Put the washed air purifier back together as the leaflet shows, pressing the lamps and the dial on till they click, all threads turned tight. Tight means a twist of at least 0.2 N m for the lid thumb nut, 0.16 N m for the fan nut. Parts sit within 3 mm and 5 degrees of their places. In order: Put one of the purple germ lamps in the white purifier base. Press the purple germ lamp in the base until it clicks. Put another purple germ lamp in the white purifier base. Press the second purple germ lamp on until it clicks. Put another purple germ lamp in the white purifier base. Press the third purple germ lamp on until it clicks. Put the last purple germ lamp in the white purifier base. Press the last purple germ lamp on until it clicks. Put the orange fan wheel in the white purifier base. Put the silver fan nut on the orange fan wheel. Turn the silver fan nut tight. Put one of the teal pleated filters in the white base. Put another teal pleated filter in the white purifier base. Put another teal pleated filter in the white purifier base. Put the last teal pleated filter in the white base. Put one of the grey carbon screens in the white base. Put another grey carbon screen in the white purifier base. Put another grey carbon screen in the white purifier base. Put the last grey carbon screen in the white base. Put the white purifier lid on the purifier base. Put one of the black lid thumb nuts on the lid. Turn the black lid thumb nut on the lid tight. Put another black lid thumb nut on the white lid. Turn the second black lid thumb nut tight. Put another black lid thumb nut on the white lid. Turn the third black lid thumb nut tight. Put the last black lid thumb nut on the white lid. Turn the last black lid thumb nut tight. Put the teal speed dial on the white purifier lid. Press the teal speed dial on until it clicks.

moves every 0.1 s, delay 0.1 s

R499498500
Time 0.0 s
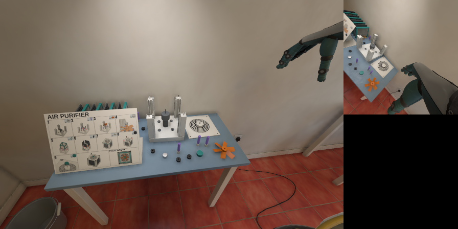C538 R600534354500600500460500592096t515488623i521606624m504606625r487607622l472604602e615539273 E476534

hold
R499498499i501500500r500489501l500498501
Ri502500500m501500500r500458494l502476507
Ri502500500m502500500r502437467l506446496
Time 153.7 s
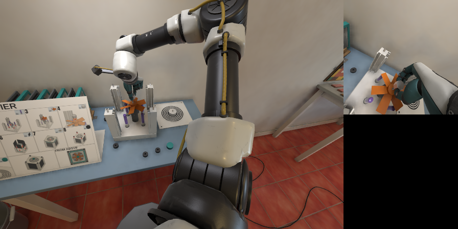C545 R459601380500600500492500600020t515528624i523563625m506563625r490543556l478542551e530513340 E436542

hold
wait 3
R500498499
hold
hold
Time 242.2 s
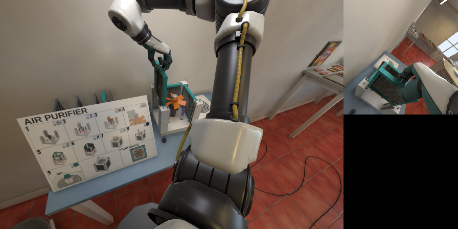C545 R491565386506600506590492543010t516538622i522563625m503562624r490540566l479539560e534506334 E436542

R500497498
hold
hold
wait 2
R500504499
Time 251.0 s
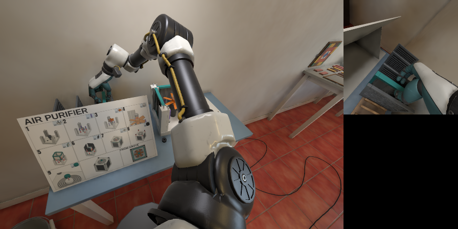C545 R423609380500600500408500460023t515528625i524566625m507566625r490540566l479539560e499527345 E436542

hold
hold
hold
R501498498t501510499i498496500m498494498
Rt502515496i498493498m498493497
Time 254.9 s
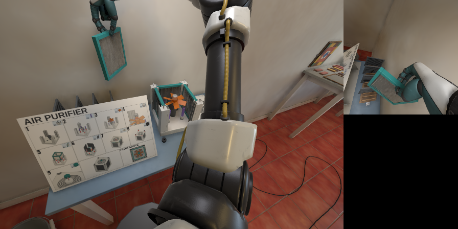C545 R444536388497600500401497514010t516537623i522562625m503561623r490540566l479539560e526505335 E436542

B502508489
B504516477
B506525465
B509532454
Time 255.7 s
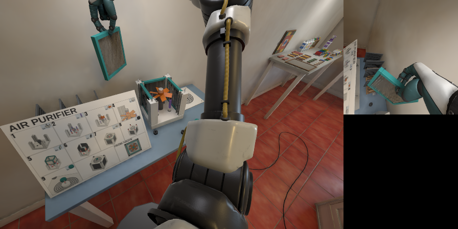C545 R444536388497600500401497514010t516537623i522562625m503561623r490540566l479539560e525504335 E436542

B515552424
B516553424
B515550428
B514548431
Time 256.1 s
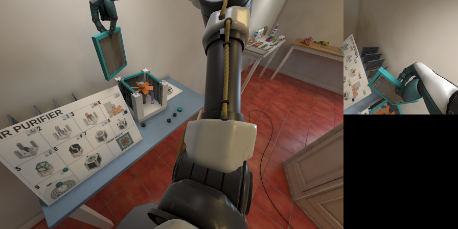C545 R444536388497600500401497514010t516537623i522562625m503561623r490540566l479539560e525505335 E436542

B513544436
B511539444
B509532453
B506524464
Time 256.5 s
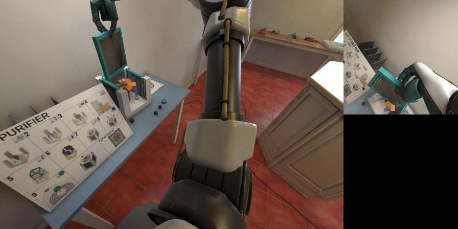C545 R444536389497600500401497514010t516537623i522562625m503561623r490540566l479539560e526505336 E436542

B504517476
B502509488
R501498498
hold
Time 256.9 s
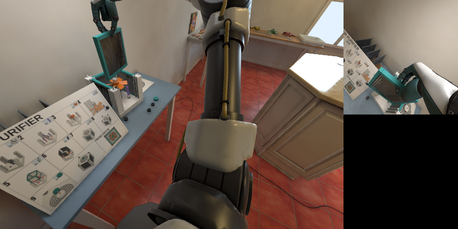C545 R444536389497600500401497514010t516537623i522562625m503561623r490540566l479539560e526505336 E436542

hold
hold
hold
hold
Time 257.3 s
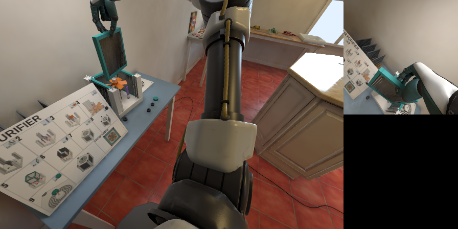C545 R444536388497600499401497514010t516537623i522562625m503561623r490540566l479539560e526505335 E436542

hold
hold
R501502503500502500500
R500507508500504500500
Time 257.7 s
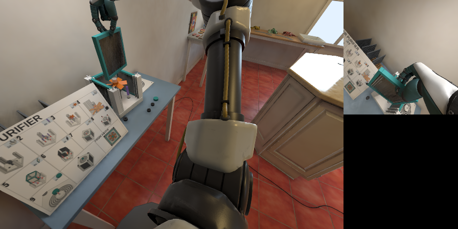C545 R444536388497600500401497514010t516537623i522562625m503561623r490540566l479539560e526505335 E436542

R500515518500507501500
R499524527500510501500
R499529534500511501500
R499531537500512501500
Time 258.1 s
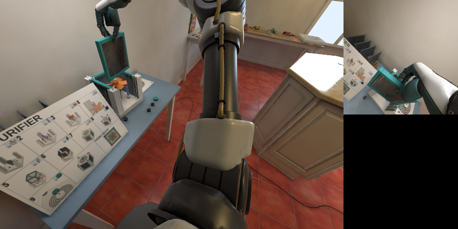C545 R444543396496600500403496524010t516537623i522562625m503561623r490540566l479539560e524508338 E436542

R499531534501512501500
R500528527501510501500
R500521515501506501500
R501514505501503500500
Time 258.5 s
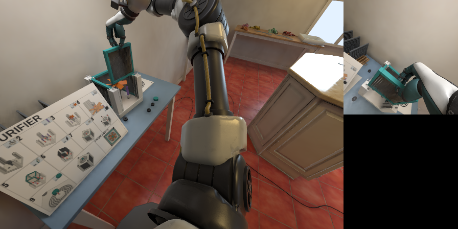C545 R443557411495600500408495540010t516537623i522562625m503561623r490540566l479539560e518516342 E436542

R501506499
R501500498500501500500
hold
R500498498
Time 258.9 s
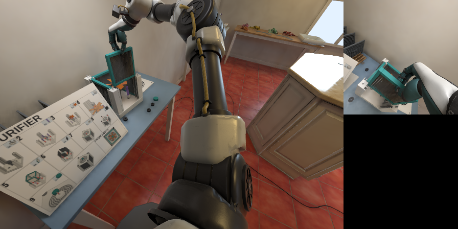C545 R443561413495600501410495543010t516537623i522562625m503561623r490540566l479539560e518517343 E436542

hold
hold
hold
hold
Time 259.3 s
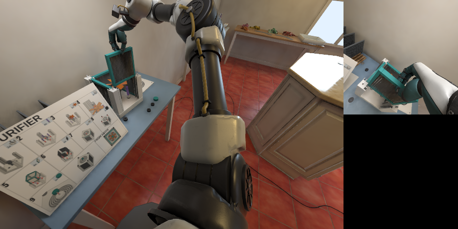C545 R443562413495600500410495543010t516537623i522562625m503561623r490540566l479539560e518517343 E436542

hold
R502498497501499500500
R502498497501498500500
R502499497500498501500
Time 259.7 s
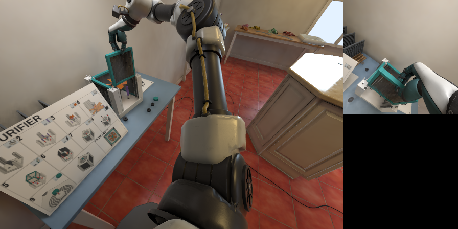C545 R443562413495600501409495542010t516537623i522562625m503561623r490540566l479539560e518517343 E436542

R502499497500498501500
hold
R501497498
hold
hold
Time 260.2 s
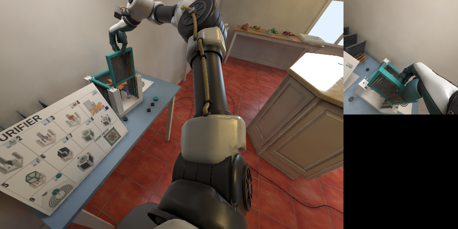C545 R443562413494600501409494540010t516537623i522562625m503561623r490540566l479539560e519518343 E436542

hold
hold
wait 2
R501500498
R501501498
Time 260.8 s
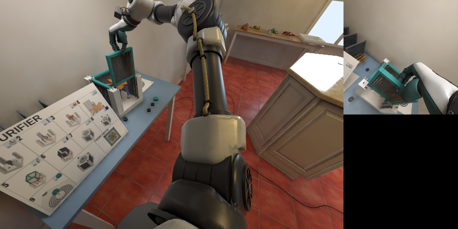C545 R443562413494600501409494540010t516537623i522562625m503561623r490540566l479539560e519518343 E436542

R501501498
R501501498
R501501497
R501501497
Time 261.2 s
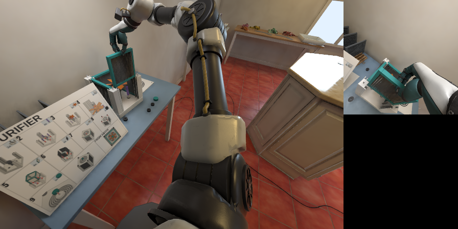C545 R443563413494600501409494540010t516537623i522562625m503561623r490540566l479539560e519518343 E436542

R500501498
R500501498
R501500498
hold
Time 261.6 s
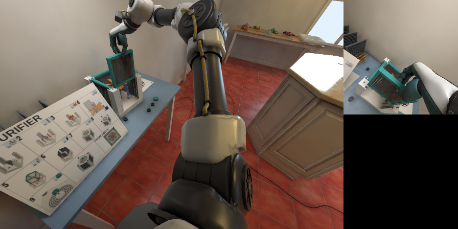C545 R443565413494600501409494540010t516537623i522562625m503561623r490540566l479539560e519519344 E436542

R501499498
hold
hold
hold
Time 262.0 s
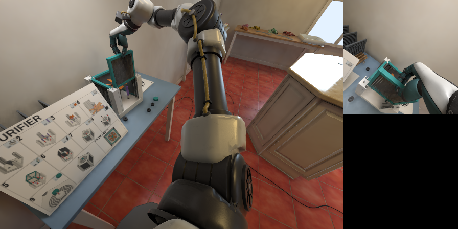C545 R443565413494600501409494540010t516537623i522562625m503561623r490540566l479539560e519519344 E436542

R501497497
hold
hold
R501498498
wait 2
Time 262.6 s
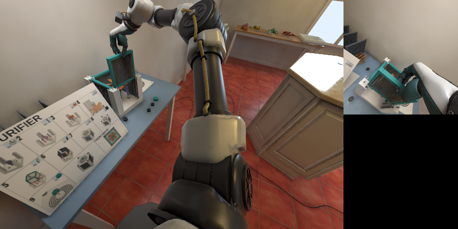C545 R443565413494600501409494540010t516537623i522562625m503561623r490540566l479539560e520519344 E436542

R501504498
R501511498
R501523498
R501533498
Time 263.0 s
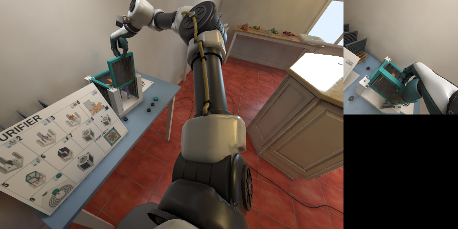C545 R443569413494600501409494540010t516537623i522562625m503561623r490540566l479539560e520520344 E436542

R501538498
R501540498
R501540498
R501539498
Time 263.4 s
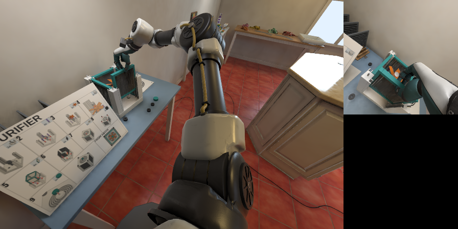C545 R443587413494600501408494540010t516537623i522562625m503561623r490540566l479539560e521525346 E436542

R501532498
R501525498
R501516498
R501510498
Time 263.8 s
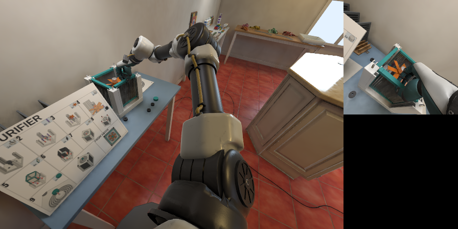C545 R444601413494600501408494540010t517537623i522562625m503561623r490540566l479539560e520530348 E436542

R501504498
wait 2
Rt501507498i500496499m500497499
Rt500499500i500499500m500499500
Rt500498500i500502500m500502500
